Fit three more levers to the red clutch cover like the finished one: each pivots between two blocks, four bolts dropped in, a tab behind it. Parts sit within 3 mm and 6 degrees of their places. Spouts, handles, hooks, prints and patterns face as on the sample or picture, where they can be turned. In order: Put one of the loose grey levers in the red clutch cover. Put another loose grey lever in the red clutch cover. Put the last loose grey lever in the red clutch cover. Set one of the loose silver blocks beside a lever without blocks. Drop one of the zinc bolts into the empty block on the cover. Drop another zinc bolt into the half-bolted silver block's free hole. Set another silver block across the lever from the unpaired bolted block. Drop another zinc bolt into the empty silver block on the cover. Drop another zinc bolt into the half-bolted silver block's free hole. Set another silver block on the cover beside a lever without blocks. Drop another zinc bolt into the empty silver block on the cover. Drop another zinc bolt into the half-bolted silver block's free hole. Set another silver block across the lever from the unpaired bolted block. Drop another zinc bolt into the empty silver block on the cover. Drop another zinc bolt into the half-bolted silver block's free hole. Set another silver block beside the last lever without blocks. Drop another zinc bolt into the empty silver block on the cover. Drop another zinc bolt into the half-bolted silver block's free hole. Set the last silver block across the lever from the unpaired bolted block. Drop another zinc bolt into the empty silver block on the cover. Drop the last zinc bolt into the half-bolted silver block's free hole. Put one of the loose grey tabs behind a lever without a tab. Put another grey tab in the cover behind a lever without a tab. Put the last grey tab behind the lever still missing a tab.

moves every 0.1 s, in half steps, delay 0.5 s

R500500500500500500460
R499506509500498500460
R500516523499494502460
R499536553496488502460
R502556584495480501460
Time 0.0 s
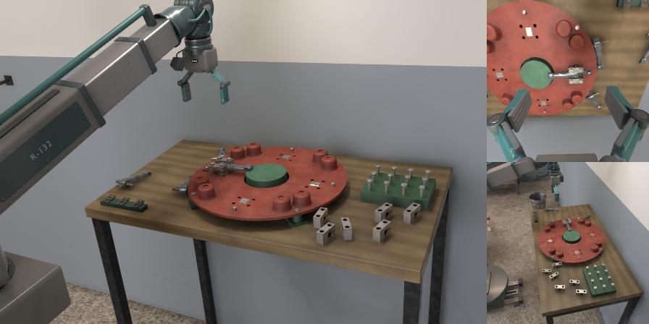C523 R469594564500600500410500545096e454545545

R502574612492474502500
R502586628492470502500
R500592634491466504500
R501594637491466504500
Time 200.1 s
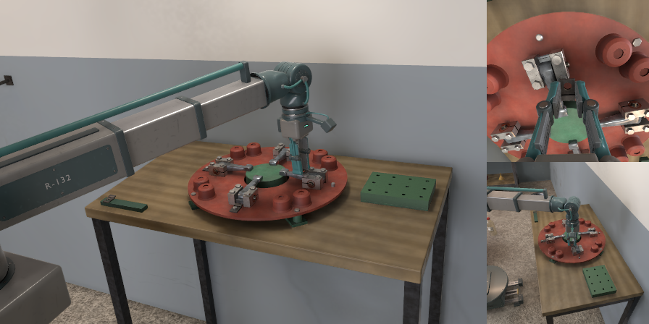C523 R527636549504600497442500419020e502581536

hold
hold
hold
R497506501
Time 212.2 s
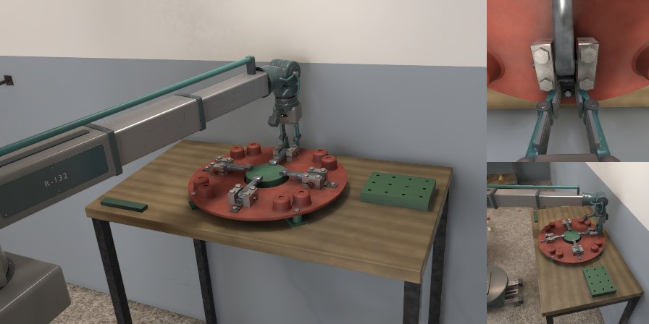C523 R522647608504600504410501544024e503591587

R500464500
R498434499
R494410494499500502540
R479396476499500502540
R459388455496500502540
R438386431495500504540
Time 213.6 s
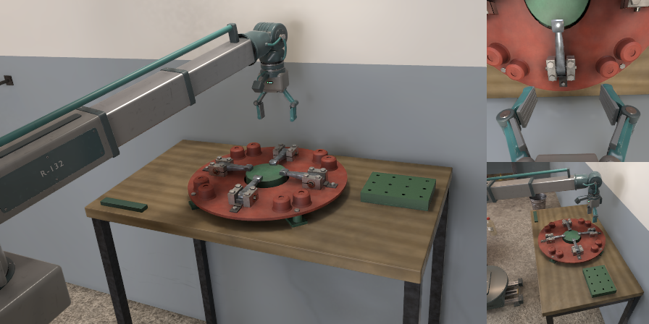C523 R512618596501600501410501544091e495565577

hold
hold
hold
hold
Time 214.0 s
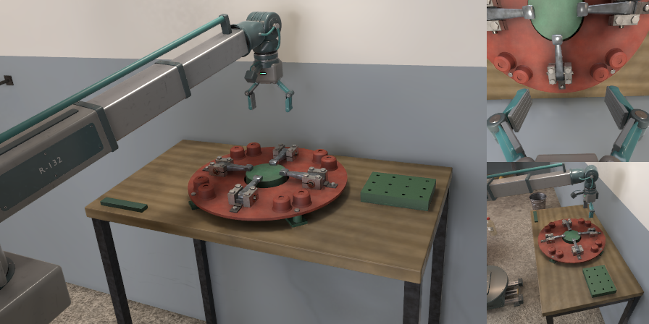C523 R509612593501600500410500544096e492560574

hold
hold
hold
hold
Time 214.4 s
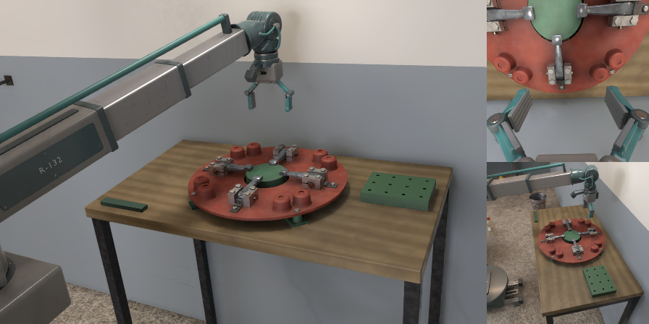C523 R509612593500600500410500544096e492560574

hold
hold
hold
hold
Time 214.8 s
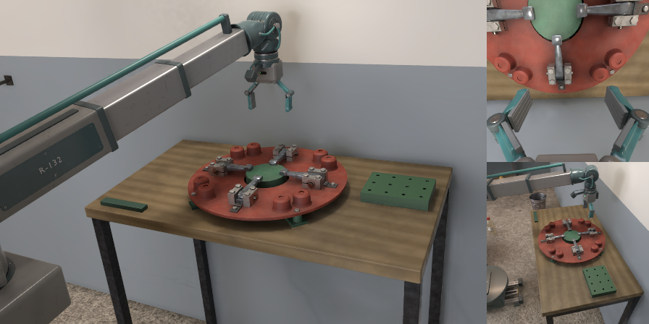C523 R509612593500600500410500544096e492560574

done
